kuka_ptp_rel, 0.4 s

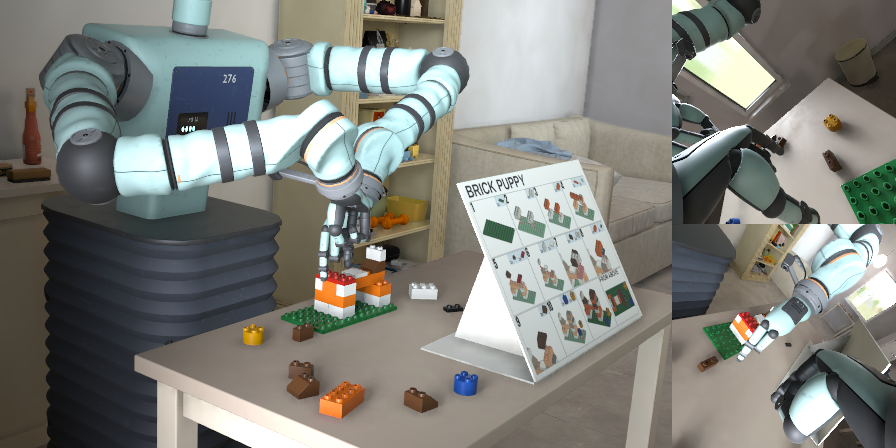R joints 65 47 -45 93 123 -90 -20, 501 -96 163, 1 -1 -100, -11 99 -1, 0, tips 18 37 67, 14 40 105, 5 37 62. L joints 95 45 -96 111 83 -36 26, 422 -22 113, 0 0 -100, -22 98 0, 49, tips 13 3 104, 12 -81 105, 5 -36 62. Torso joints 217. Base. Camera 1219 -1027 467, -61 76 -22, 77 63 5

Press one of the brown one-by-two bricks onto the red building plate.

L: PTP_REL {A1 -3.32, A2 -8.94, A3 -0.72, A4 -7.53, A5 9.72, A6 2.11, A7 -20.96}
L: GRIP(49.2)
